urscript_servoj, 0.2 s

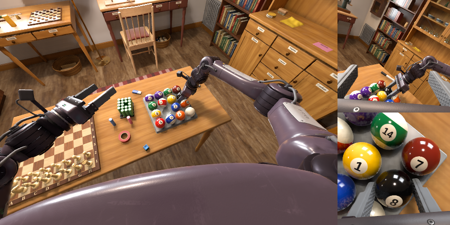R joints 61 33 -71 61 -62 -8 -132, 617 -171 38, 19 32 -93, 86 -51 0, 56. L joints -27 34 27 144 -42 0 -103, 438 158 355, 74 -67 -7, -60 -70 39, 110. Torso joints 753. Camera 123 -11 670, 52 -9 -85, -16 -99 0
servoj([1.0675, 0.5830, -1.2363, 1.0657, -1.0870, -0.1343, -2.3084]) # right
rq_move(126) # right
servoj([-0.4791, 0.5969, 0.4700, 2.5152, -0.7266, 0.0034, -1.7919]) # left
rq_move(0) # left
set_torso([0.753])

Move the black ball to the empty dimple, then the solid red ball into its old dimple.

servoj([1.0672, 0.5829, -1.2367, 1.0645, -1.0856, -0.1331, -2.3095]) # right
rq_move(89) # right
